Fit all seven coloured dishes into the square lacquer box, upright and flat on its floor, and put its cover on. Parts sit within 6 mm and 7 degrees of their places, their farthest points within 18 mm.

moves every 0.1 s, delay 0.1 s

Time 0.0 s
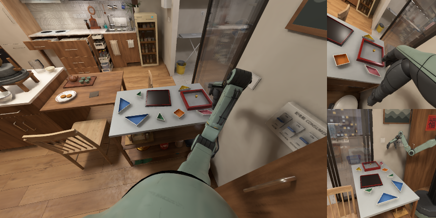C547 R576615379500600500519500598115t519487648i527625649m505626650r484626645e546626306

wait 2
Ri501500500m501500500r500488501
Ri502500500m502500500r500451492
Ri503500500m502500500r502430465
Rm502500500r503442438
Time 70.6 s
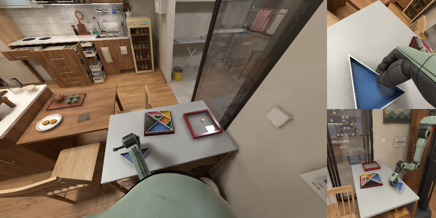C547 R442702334506597476478525594002t519543649i531564650m508564650r487548580e493665251

Rt503527491i498490496m499493495r500500496
Rt503526490i497488495m499491495
Ri496487495r500500497
R500499500r500500497
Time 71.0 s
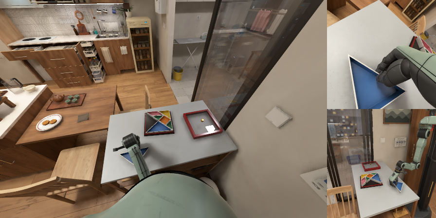C547 R442702334505597476478525594000t519547649i531564650m508565649r487548576e493665251

R501495500r500500497
R501489500r500501497
R500481500r500501497
R500474501
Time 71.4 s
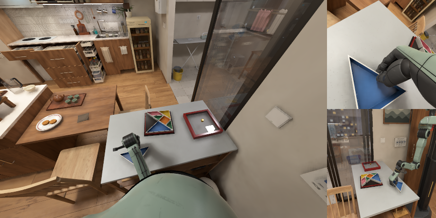C547 R443699334505597476478525594000t519547648i530564650m508565649r487549572e493665251

R500472504499498500500r500501497
R501474508499495500500
R502484515500491500500
R503495521500487500500r500502499
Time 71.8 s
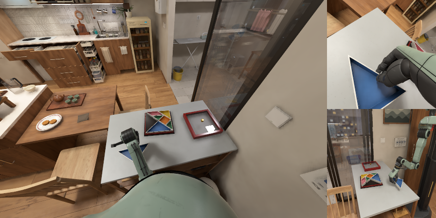C547 R443688336506597476472525593000t519547648i530564650m508565649r487550569e490664258

R504499526499484500500
R504500529500482500500
R505500531500481500500
R505499530500481500500
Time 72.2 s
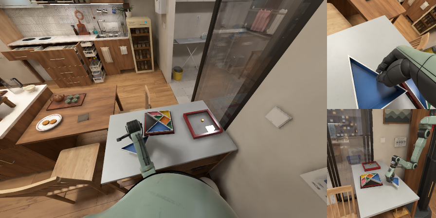C547 R445688348513597478450525583000t519547648i530564650m508565649r487552568e488661268

R505498530501481500500
R505499530501481500500
R505499530500481500500
R505499530500481500500
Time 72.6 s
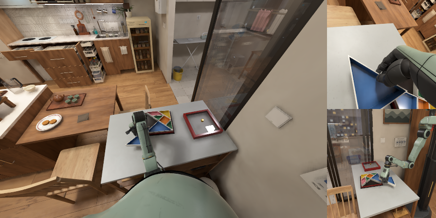C547 R447688361519597483428525565000t519547648i530564650m508565649r487552568e487656282

R505500530501482500500
R505499530501482500500
R505499530500481500500
R505499530500481500500
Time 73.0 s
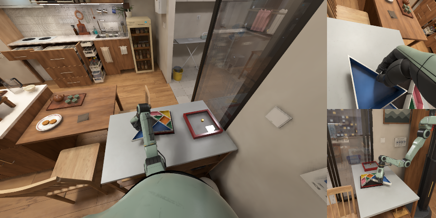C547 R449688375523597489413525541000t519547648i530564650m508565649r487552568e486648296

R505499529501481500500
R505499529501481501500
R505499528500482501500
R505498527500483500500
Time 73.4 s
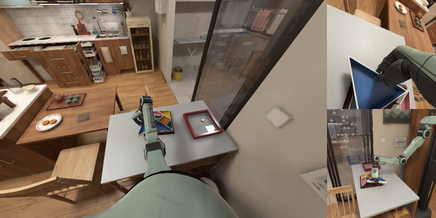C547 R452688388524597495404525514000t519547648i530564650m508565649r487552568e486636311

R504499524501485500500
R504501520501488500500
R503503513501491500500
R502503508501494500500
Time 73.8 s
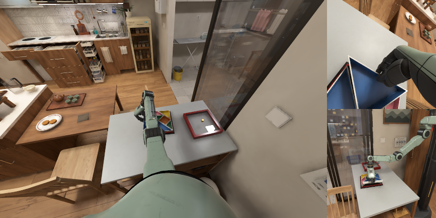C547 R454689398525597501403524494000t519547648i530564650m508565649r487552568e485623321

R501503504
hold
hold
R500500500499501501500
